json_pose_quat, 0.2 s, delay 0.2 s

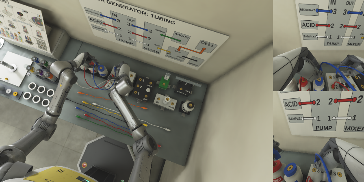R 710 104 159, 10 58 -80, 99 -11 5, 0, tips 16 38 135, 18 60 137, 7 49 67, -11 46 60. L 669 215 227, 16 -57 -80, -97 -24 -2, 0, tips 17 -39 134, 17 -61 136, 7 -49 67, -11 -47 60. Base. Camera 372 -164 1231, 22 8 -97, 35 -94 0
{"right": {"position": [0.710, 0.104, 0.159], "rotation": [0.192, -0.703, -0.639, -0.247], "gripper": 0.000, "thumb": [0.016, 0.038, 0.135], "index": [0.018, 0.060, 0.137], "middle": [0.007, 0.049, 0.067], "ring": [-0.011, 0.046, 0.060]}, "left": {"position": [0.669, 0.215, 0.227], "rotation": [0.185, 0.746, -0.588, 0.252], "gripper": 0.000, "thumb": [0.017, -0.039, 0.134], "index": [0.017, -0.061, 0.136], "middle": [0.007, -0.049, 0.067], "ring": [-0.011, -0.047, 0.060]}, "base": [0.000, 0.000, 0.000]}

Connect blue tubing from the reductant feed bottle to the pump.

{"right": {"position": [0.727, 0.124, 0.105], "rotation": [0.192, -0.712, -0.631, -0.243], "thumb": [0.019, 0.064, 0.125], "index": [0.023, 0.030, 0.124], "middle": [0.007, 0.048, 0.068], "ring": [-0.011, 0.046, 0.061]}, "left": {"position": [0.685, 0.218, 0.173], "rotation": [0.184, 0.756, -0.578, 0.248], "gripper": 0.001, "thumb": [0.021, -0.064, 0.124], "index": [0.022, -0.037, 0.125], "ring": [-0.011, -0.046, 0.060]}}
